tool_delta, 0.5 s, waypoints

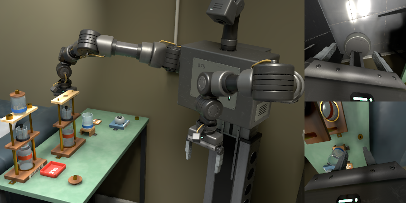R -426 702 1620, 0 100 0, -97 0 23, 46. L 196 619 1001, 0 100 0, -74 0 68, 110. Base. Camera 853, 1 37 93, 100 -3 0

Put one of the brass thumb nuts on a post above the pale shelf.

R508529604499500498500 L500499500
